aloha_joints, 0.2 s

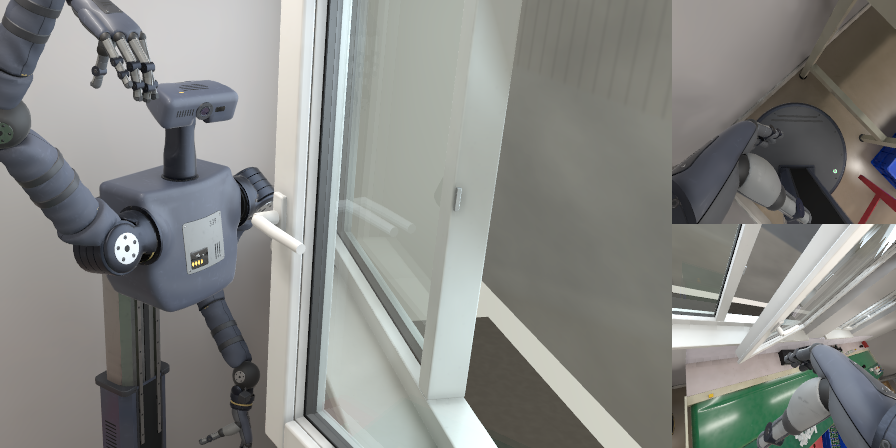R joints 12 145 43 58 132 -115 11, 264 -354 1740, 0 0 -100, 100 0 0, 96, tips 15 -12 123, 21 105 124, 4 106 125, -13 106 122, -28 104 102. L joints -38 6 -11 86 25 -41 31, 87 99 690, -42 -62 -66, -68 -26 68, 96, tips 15 12 123, 21 -106 124, 4 -106 125, -13 -107 122, -28 -105 102. Torso joints 881. Camera 1134 -1166 1964, -47 81 -35, 85 53 6
[-0.667, 0.110, -0.194, 1.495, 0.444, -0.717, 0.548, 1.00, 0.015, 0.012, 0.123, 0.021, -0.106, 0.124, 0.004, -0.106, 0.125, -0.013, -0.107, 0.122, -0.028, -0.105, 0.102, 0.206, 2.525, 0.748, 1.016, 2.303, -2.010, 0.186, 1.00, 0.015, -0.012, 0.123, 0.021, 0.105, 0.124, 0.004, 0.106, 0.125, -0.013, 0.106, 0.122, -0.028, 0.104, 0.102, 0.881]

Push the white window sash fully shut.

[-0.667, 0.108, -0.194, 1.496, 0.440, -0.717, 0.549, 1.00, 0.015, 0.012, 0.123, 0.021, -0.106, 0.124, 0.004, -0.106, 0.125, -0.013, -0.107, 0.122, -0.028, -0.105, 0.102, 0.251, 2.459, 0.742, 1.153, 2.273, -1.903, 0.245, 0.85, 0.015, -0.001, 0.124, 0.021, 0.092, 0.125, 0.004, 0.094, 0.125, -0.013, 0.094, 0.122, -0.028, 0.095, 0.107, 0.881]
